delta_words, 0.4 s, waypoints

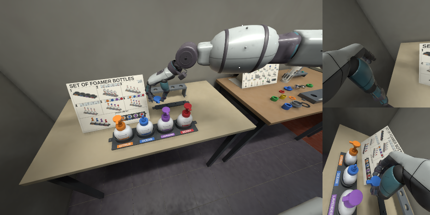R -21 360 453, -2 100 1, -97 -2 25, 32, tips 21 31 153, 33 84 154, 9 84 154. L -563 175 257, 0 100 -1, 84 -1 -54, 119, tips 21 14 152, 30 -130 154, 6 -130 154. Base. Head -14 44. Camera 577, 0 69 72, 100 0 0

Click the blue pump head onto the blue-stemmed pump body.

R left 62 up 3 near 63 tipaway 0 close 15t505533489i498484496m500487496 L right 0 B500500500
